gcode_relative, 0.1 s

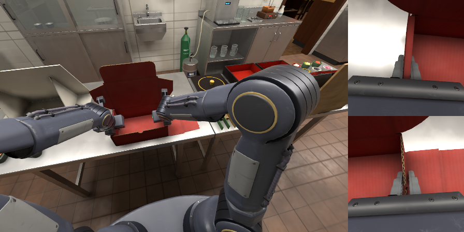R 502 -78 24, 54 0 -84, 0 -100 0, 11. L 498 152 24, 47 -1 -88, 0 -100 1, 9. Base. Camera 49 -18 547, 65 -16 -74, -23 -97 0

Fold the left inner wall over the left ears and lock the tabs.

T1 G91 G1 X-8.9 Y-0.5 Z11.7 A0.0 B0.0 C0.0 S43.9
T2 G91 G1 X0.0 Y0.0 Z0.0 A0.0 B0.0 C0.0 S0.0
